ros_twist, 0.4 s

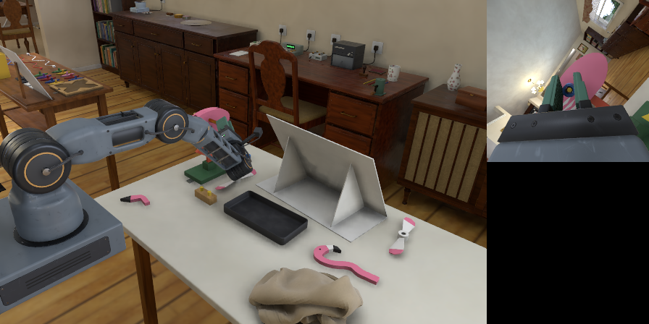R 706 124 1006, 42 81 41, 70 0 -71, 21. Base. Camera -167 -838 1556, 62 62 -47, 71 -71 1

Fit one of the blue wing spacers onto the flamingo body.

twist: {linear: {x: -0.001, y: 0.025, z: 0.000}, angular: {x: -0.02, y: -0.01, z: 0.00}}
gripper: {position: 0.000}
cmd_vel: {linear: {x: 0.000, y: 0.000}, angular: {z: 0.000}}
